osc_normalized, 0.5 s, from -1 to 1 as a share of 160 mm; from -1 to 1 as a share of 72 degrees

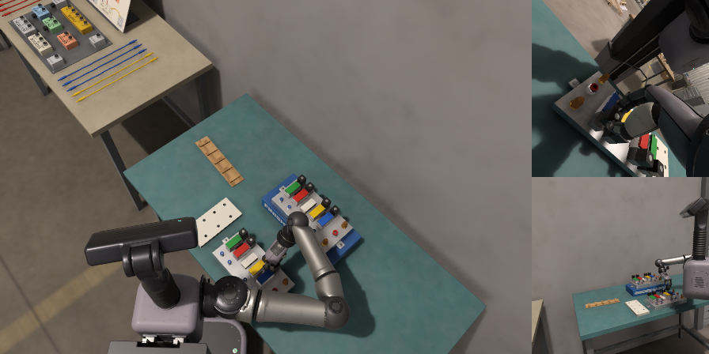R 242 -293 952, -2 -2 -100, -68 73 0, 18, tips 12 23 104, 19 53 106, 3 53 105, -9 36 47. Base. Camera -231 -223 2323, 51 -2 -86, 2 -100 4

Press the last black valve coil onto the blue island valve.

[-0.001, 0.005, -0.054, -0.002, 0.003, 0.001, 0.93, -0.009, -0.002, -0.001, 0.000, 0.000, 0.000, 0.000, 0.000, 0.000, 0.000, 0.000, 0.000, 0.000, 0.000, 0.000]
